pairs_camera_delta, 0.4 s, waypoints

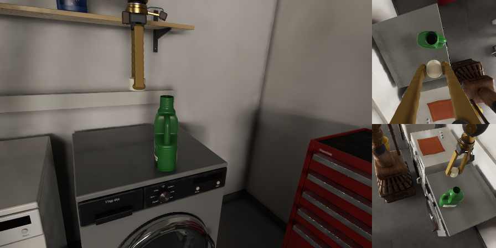R -173 -151 770, -7 94 33, 34 33 -88, 57. Camera 457, 6 -94 -33

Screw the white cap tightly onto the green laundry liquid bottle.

position x=+74 y=-4 z=+20 rotation rx=+0.0 ry=+0.2 rz=-0.6 grip=-25
